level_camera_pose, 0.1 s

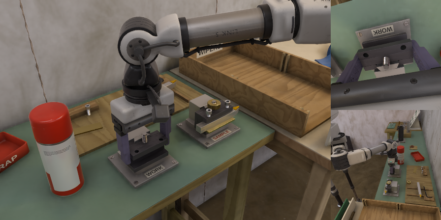R -48 414 497, 0 100 0, -80 0 -61, 84. Base. Camera 1267, -1 55 84, 100 2 0
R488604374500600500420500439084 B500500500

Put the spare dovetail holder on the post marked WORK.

R488604374500600500420500440097
